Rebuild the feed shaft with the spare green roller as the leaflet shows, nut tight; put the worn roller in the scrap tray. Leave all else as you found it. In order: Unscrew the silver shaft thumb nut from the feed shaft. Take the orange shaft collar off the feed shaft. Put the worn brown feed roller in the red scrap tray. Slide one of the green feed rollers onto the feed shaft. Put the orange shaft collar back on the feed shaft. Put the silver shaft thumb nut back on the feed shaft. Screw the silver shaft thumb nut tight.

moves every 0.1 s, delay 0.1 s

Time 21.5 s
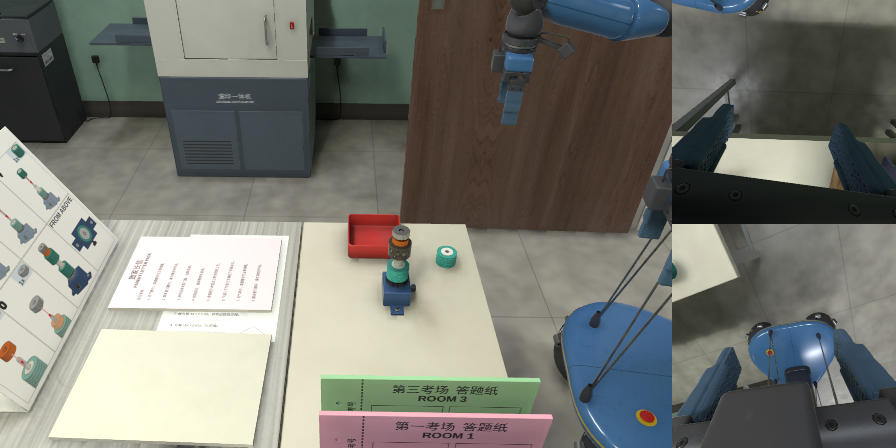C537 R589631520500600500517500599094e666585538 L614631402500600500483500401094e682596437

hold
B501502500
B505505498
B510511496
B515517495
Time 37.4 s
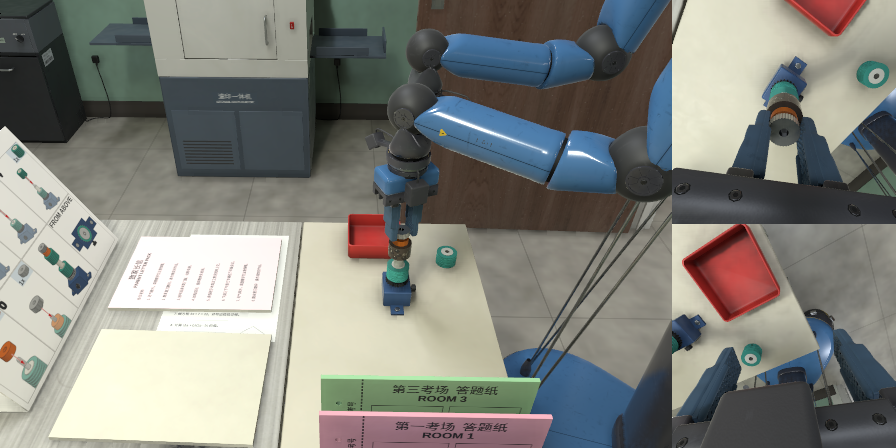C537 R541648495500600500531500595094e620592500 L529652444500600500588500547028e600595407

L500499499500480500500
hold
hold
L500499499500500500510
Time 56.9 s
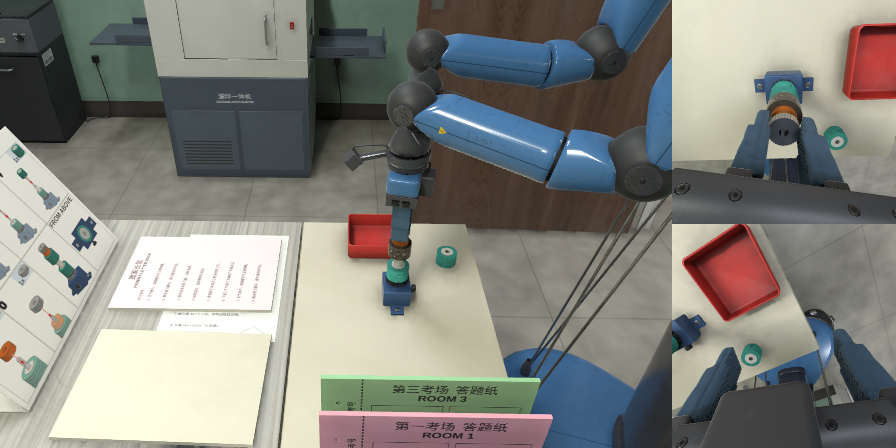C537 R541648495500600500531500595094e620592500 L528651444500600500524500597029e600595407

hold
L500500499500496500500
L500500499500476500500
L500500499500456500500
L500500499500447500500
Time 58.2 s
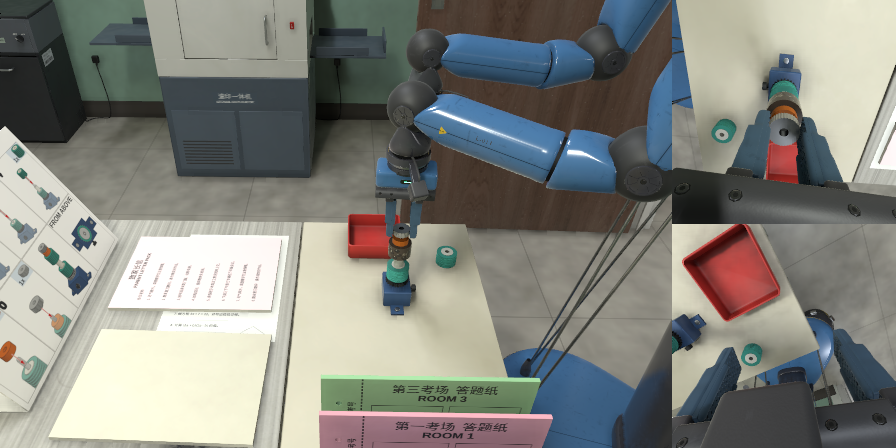C537 R541648495500600500531500595094e620592500 L529651443500600500400500490029e600595407

L500500500500446500500
L500500500500446500500
L500500500500445500500
L500500500500445500500
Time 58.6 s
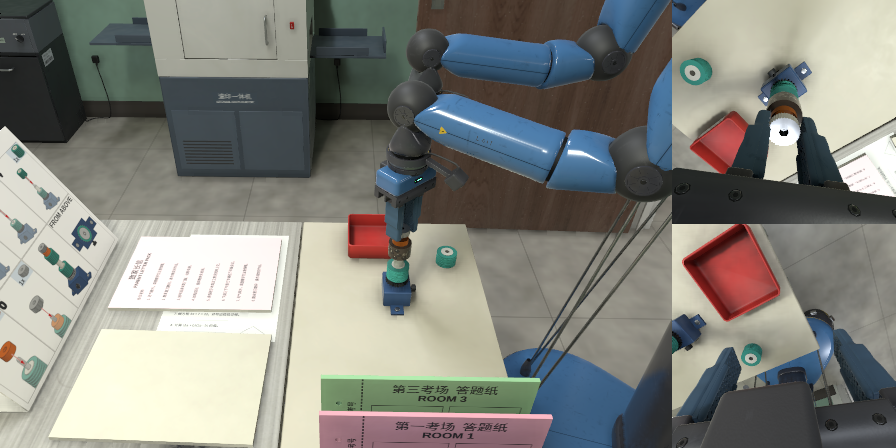C537 R541648495500600500531500595094e620592500 L529651443500600500440500420029e600595407

L500500500500446500500
L500500500500446500500
L499500499500445500500
L499500499500445500500
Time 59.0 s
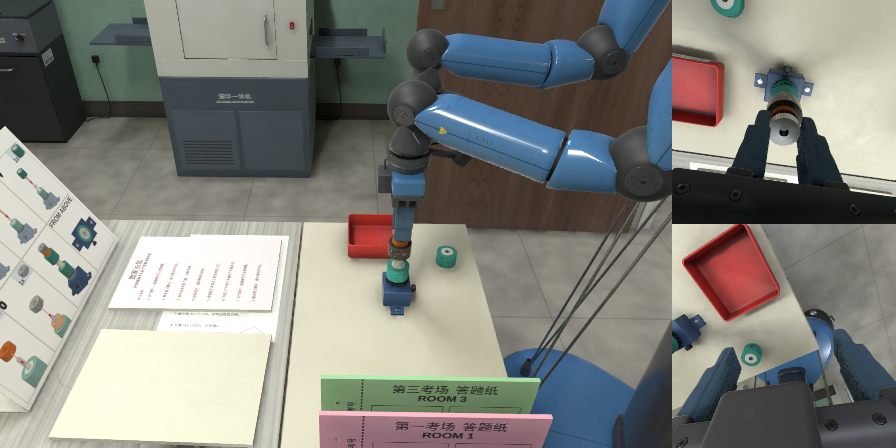C537 R541648495500600500531500595094e620592500 L529651444500600500518500402029e600595407

L499500499500445500500
L500500499500445500500
L500500499500446500500
L500500499500446500500
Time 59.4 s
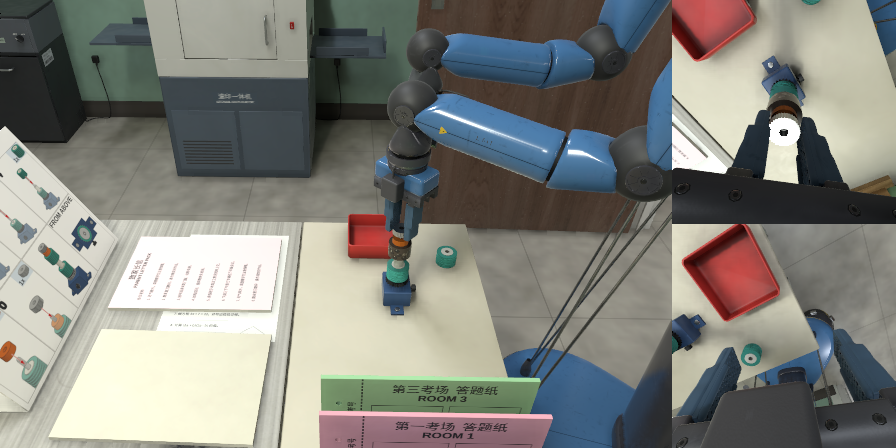C537 R541648495500600500531500595094e620592500 L529651444500600500585500447029e600595407

L500500499500445500500
L500500499500445500500
L500500499500445500500
L500499499500446500500
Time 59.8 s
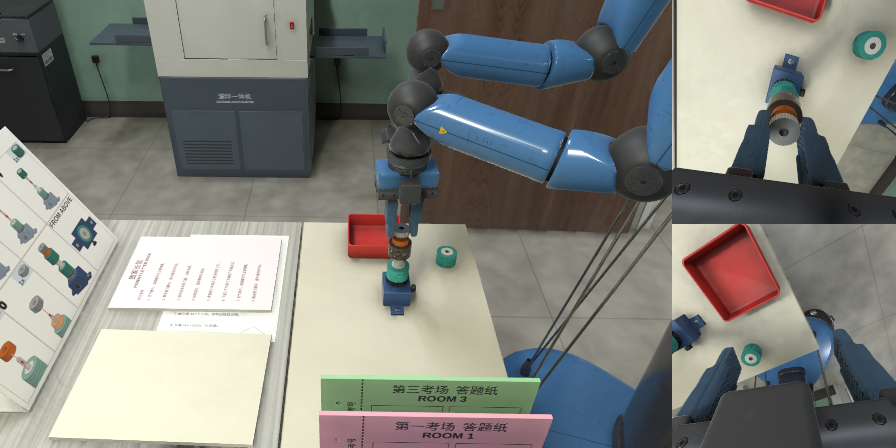C537 R541648495500600500531500595094e620592500 L529651444500600500599500517029e600595407

L500499499500449500500
L500500499499468500500
hold
L500499499500499500500
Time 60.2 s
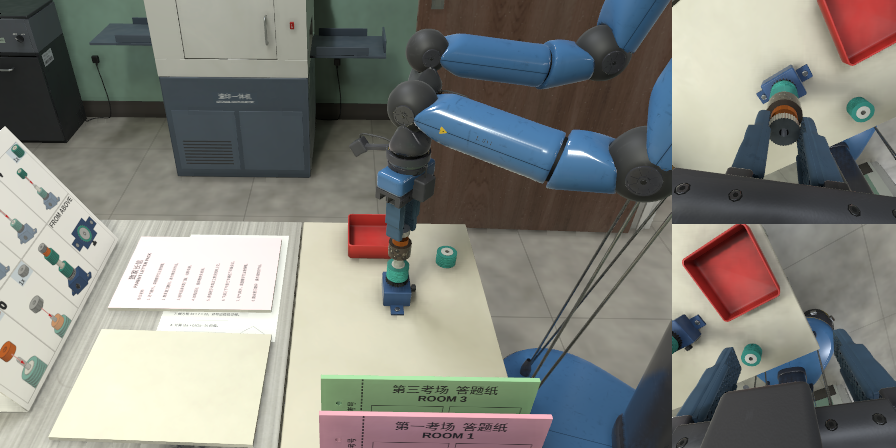C537 R541648495500600500531500595094e620592500 L528651444500600500565500576029e600595407

hold
hold
L500498500
L500496500
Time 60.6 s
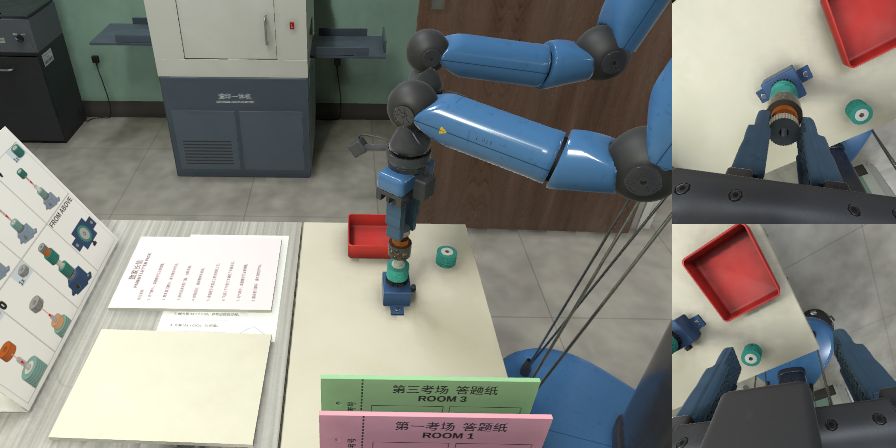C537 R541648495500600500531500595094e620592500 L529650444500600500564500576029e600595407

L500495499
L500495500
L500495500
L501495500
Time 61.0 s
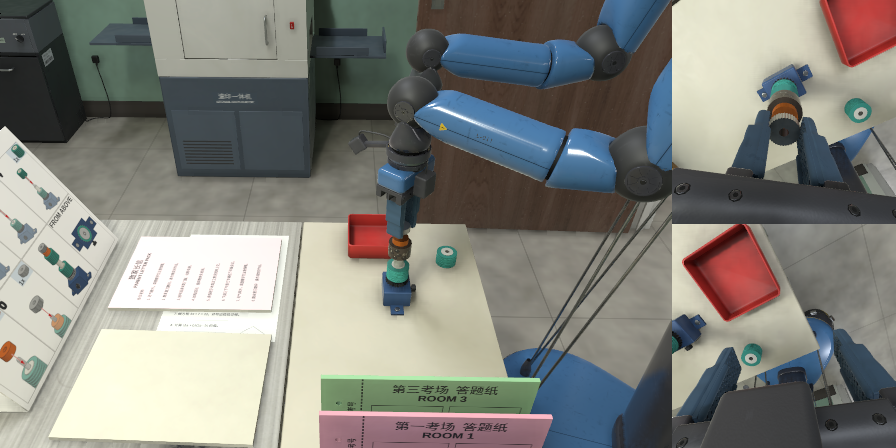C537 R541648495500600500531500595094e620592500 L528649443500600500565500576029e600595407

hold
L500499500
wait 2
R498499490500500500460 L502496492
R495498477500500500460 L504493483
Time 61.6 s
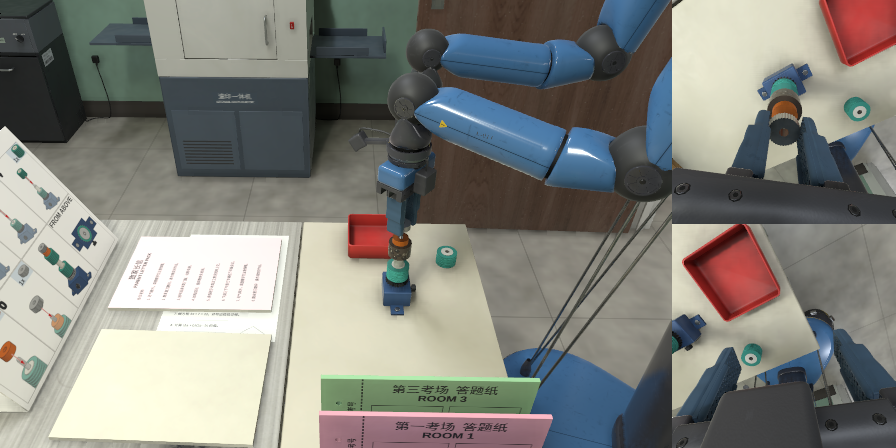C537 R541648495500600500531500595094e620592500 L528648443500600500565500576029e600595407

R492498465500500500460 L508494470
R490498456 L510498459
R489497450500500500470 L511500453
R488497448 L511501451
